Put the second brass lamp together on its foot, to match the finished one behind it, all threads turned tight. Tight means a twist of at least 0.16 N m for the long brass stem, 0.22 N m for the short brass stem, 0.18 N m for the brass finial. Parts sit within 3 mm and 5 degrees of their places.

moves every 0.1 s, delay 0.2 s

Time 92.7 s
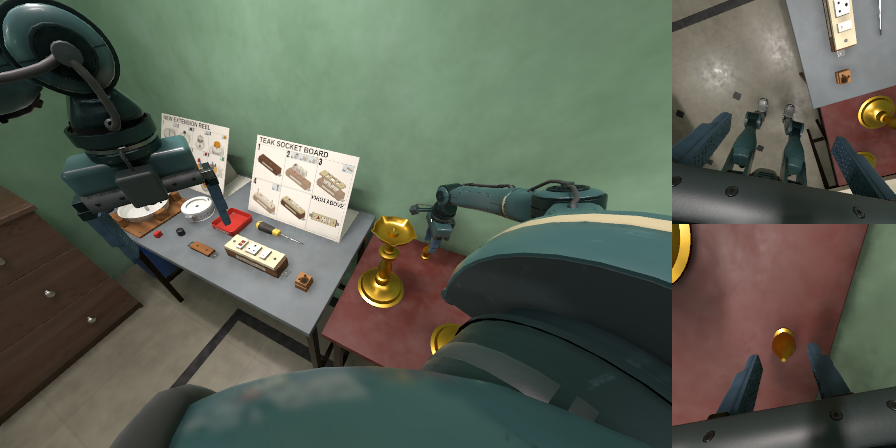C543 R583653386500600501508499600050e593561321 L444560309500600500584500554110e394516253

R500523500
R500512500
hold
hold
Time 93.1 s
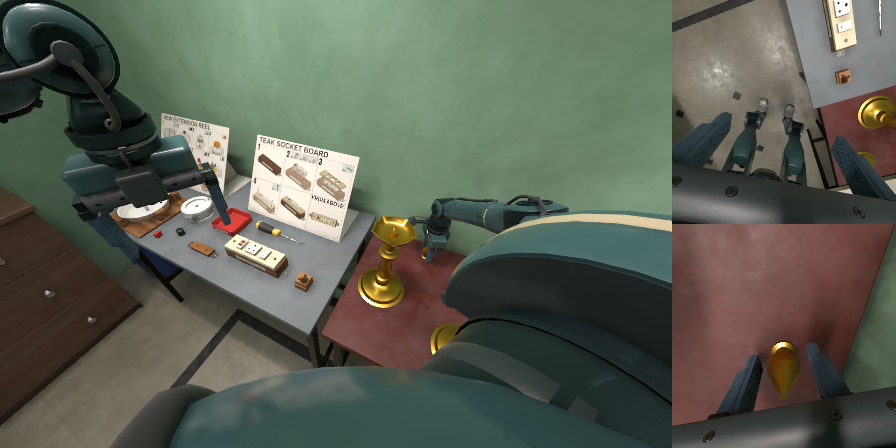C543 R583665386500600500508500600050e586569322 L444560309500600500584500554110e394516253

R500500500
R500500500500500499467
hold
R500500500
hold
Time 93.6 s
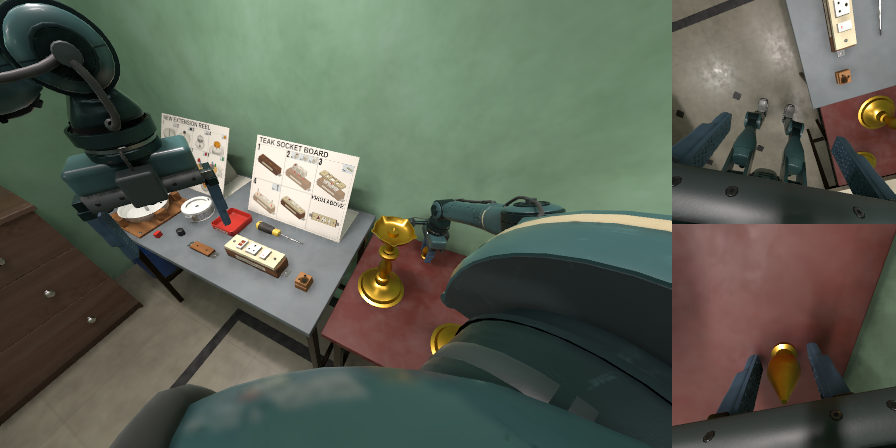C543 R583666386501600501508499600046e586570323 L444560309500600500584500554110e394516253

hold
hold
R500498500
R500484500500496501500
R500467500500492501500
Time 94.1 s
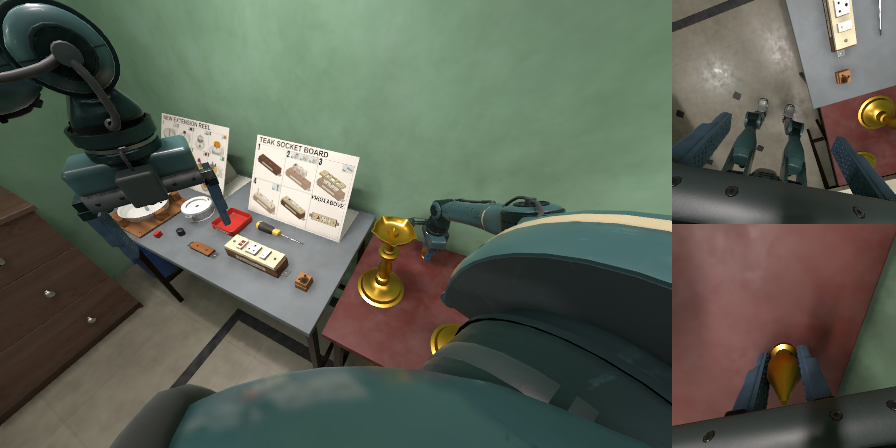C543 R583665386501600501508499600029e586570323 L444560309500600500584500554110e394516253

R499453499500489500500
R495446498500487500500
R492445495500486500500
R488447492500485500500
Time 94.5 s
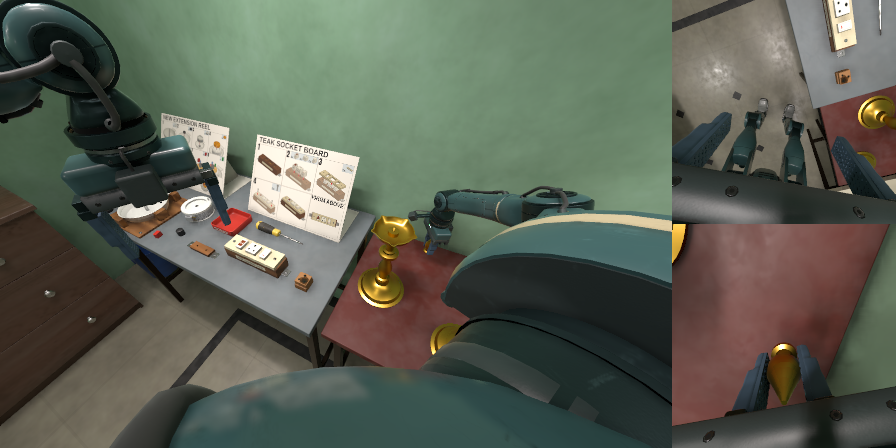C543 R583654386501600501499499600029e592562321 L444560309500600500584500554110e394516253

R484449489500485501500
R480450487500486501500
R477453484499486500500
R474455482499486500500
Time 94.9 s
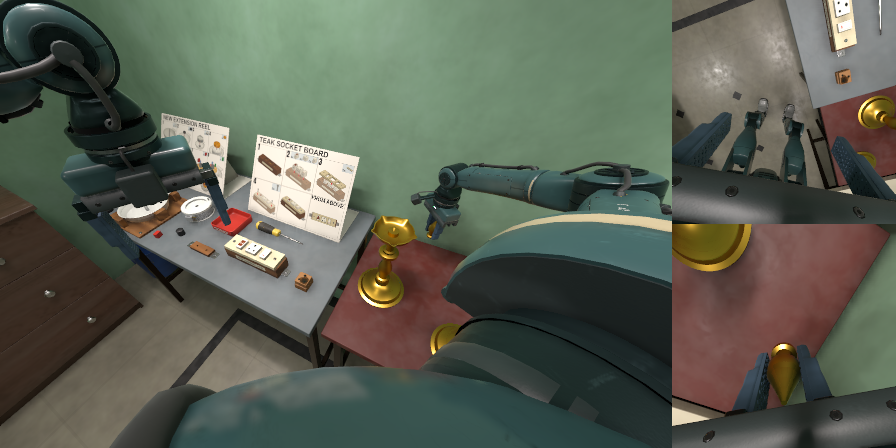C543 R578632383500600501478499597029e601549316 L444560309500600500584500554110e394516253

R472457481500486500500
R471457480500486500500
R470457480499486500500
R470457481499487501500
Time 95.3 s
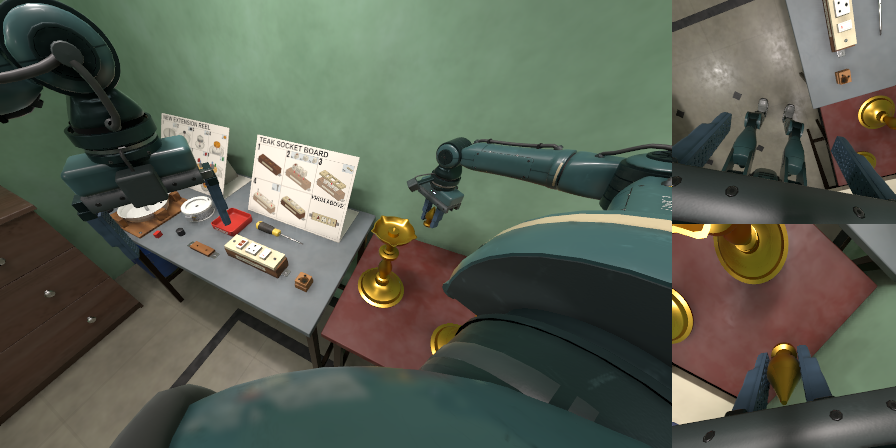C543 R568613375500600501458499591029e606542312 L444560309500600500584500554110e394516253

R471458481499487501500
R471458480500486500500
R470458479500485500500
R470461480499485500500
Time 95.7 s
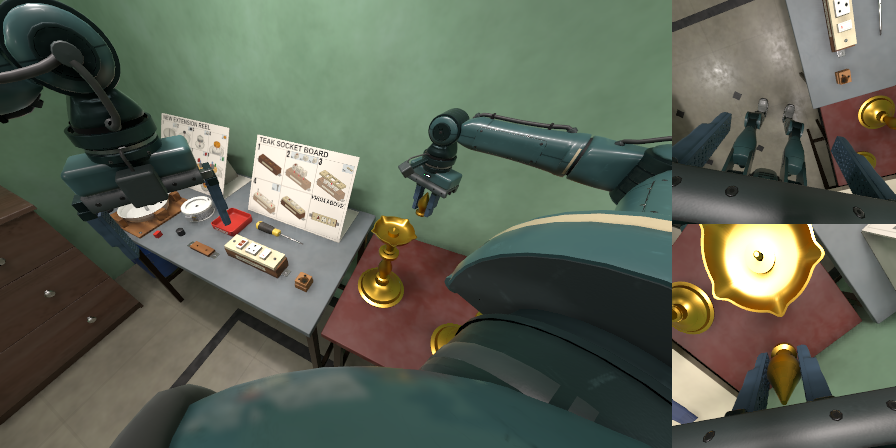C543 R556595367500600501442499581029e606540311 L444560309500600500584500554110e394516253

R471471480499484501500e489505514
R472485481500483501500e490503512
R478509485500483500500e495503506
R486531490499484500500
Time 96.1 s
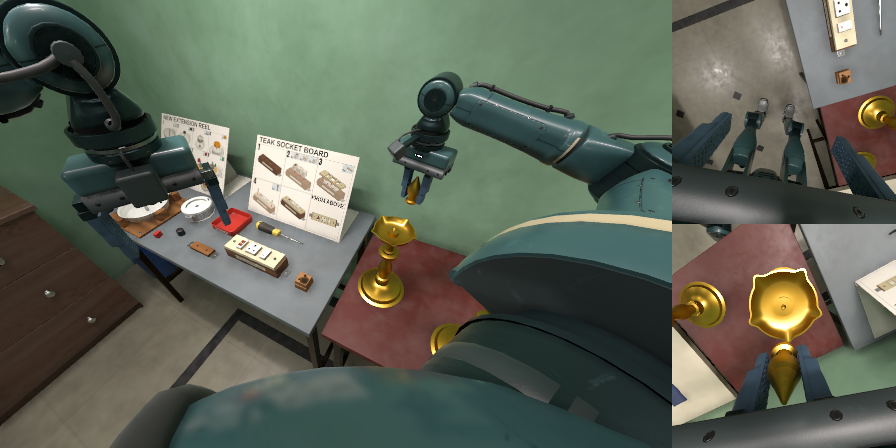C543 R543580359500600501425499566029e603542316 L444560309500600500584500554110e394516253

R493539495499487500500
R498533499500491500500
R500518500
R500506499
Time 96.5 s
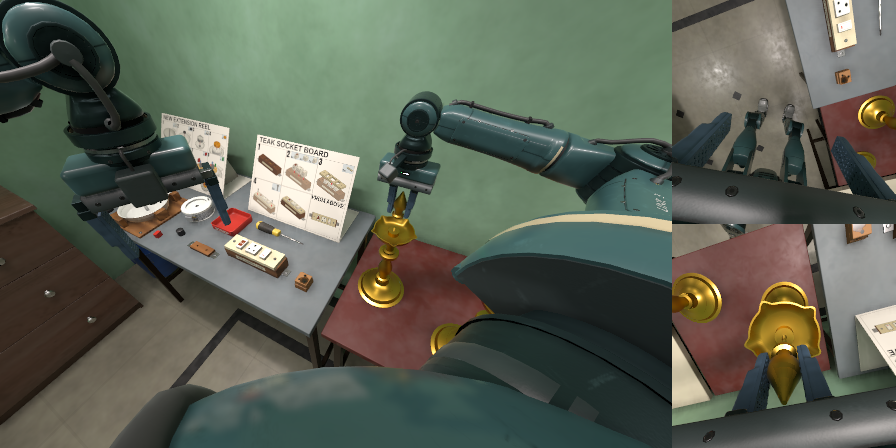C543 R537589354500600500412500547029e601543317 L444560309500600500584500554110e394516253

hold
hold
R500499501
R500501501
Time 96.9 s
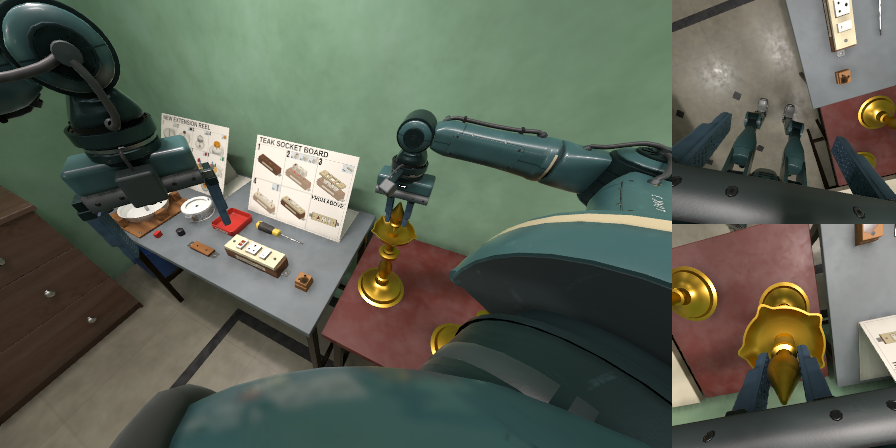C543 R536594354500600501410500544029e602544317 L444560309500600500584500554110e394516253

R500503500
R500504500
R500504500
R500505500
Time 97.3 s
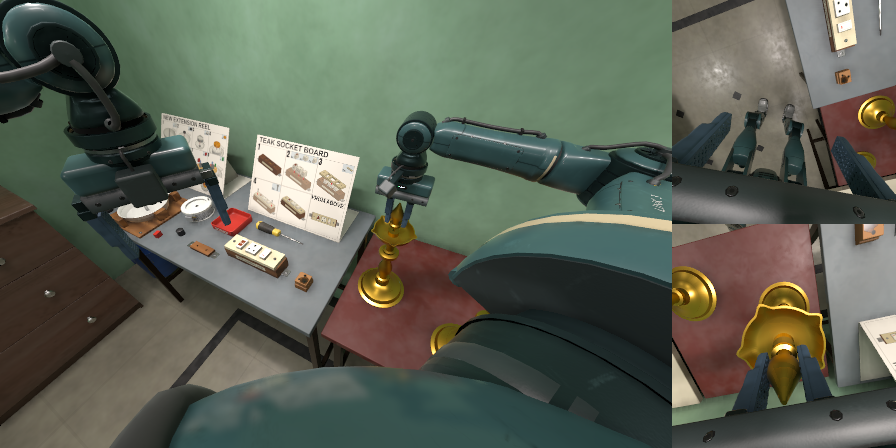C543 R536595354500600501410500544029e602544317 L444560309500600500584500554110e394516253

R500505500
R500505500
R500505500
R500504500
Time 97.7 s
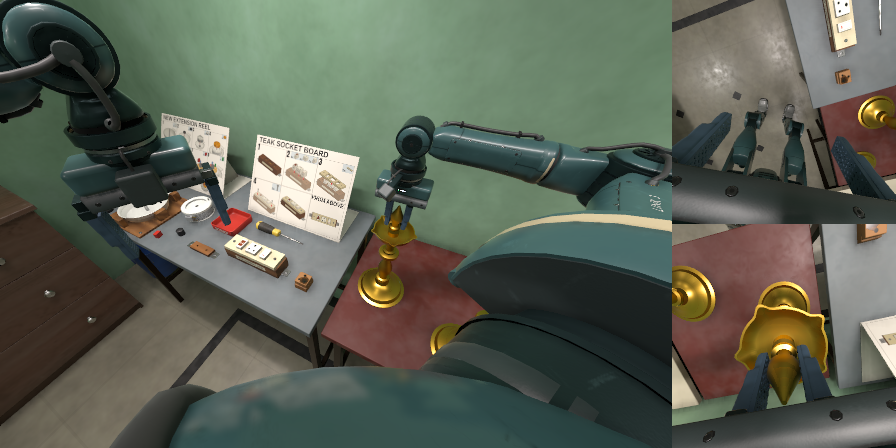C543 R536597354500600501410500544029e602544317 L444560309500600500584500554110e394516253

R500504500
hold
R500499500
hold
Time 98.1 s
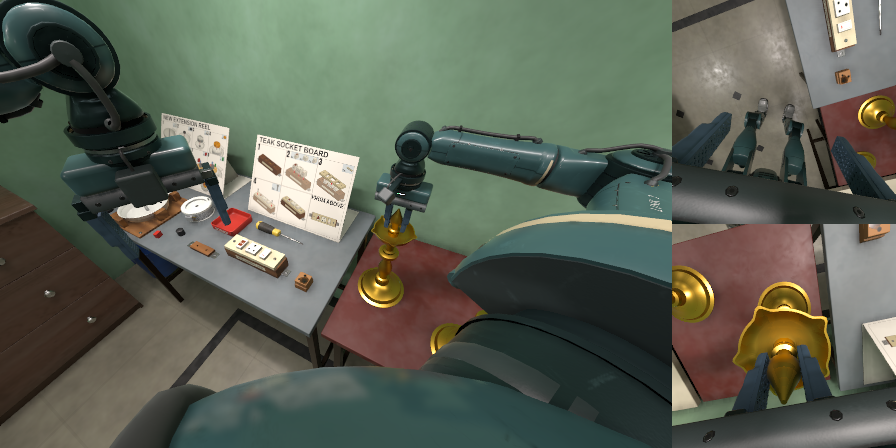C543 R537599354500600501410500544030e602544317 L444560309500600500584500554110e394516253

hold
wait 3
R499499501500523500500
R499499501500545500500
R499499501500556500500
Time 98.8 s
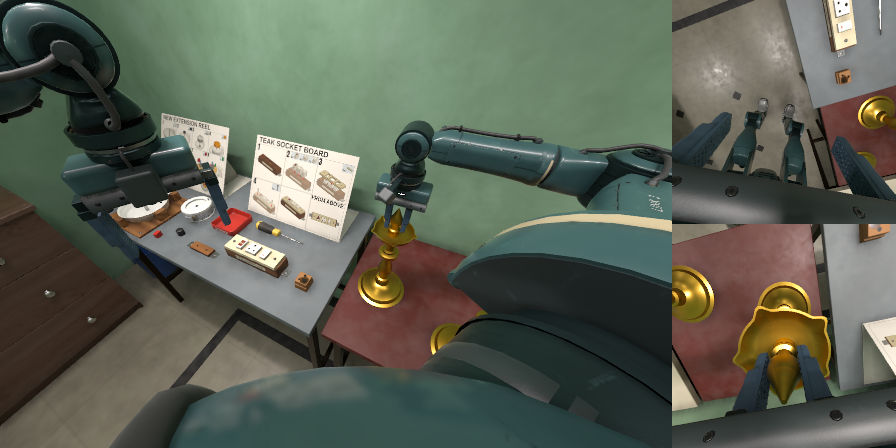C543 R537599354500600501410500544029e602544316 L444560309500600500584500554110e394516253

R500499501500557500500
R500499501501557500500
R500499501501557500500
R500499501500557500500
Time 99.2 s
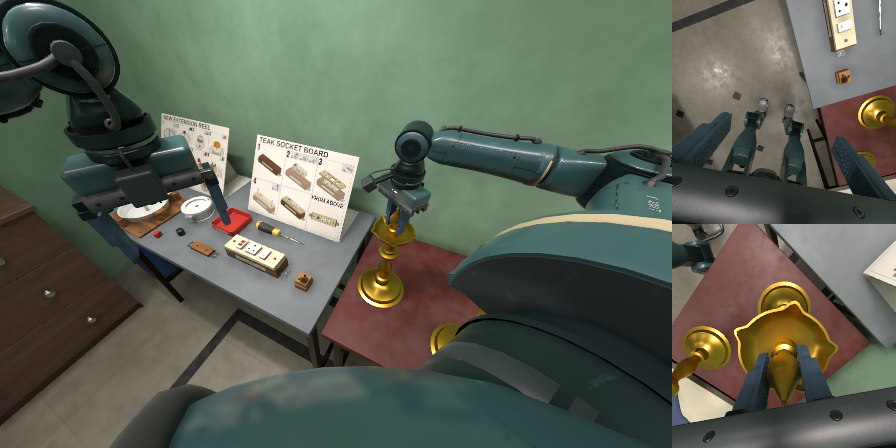C543 R536599354500600500461500592029e602545317 L444560309500600500584500554110e394516253

R500499501500557501500
R500499501501557500500
R500499501500557500500
R500499500500556500500
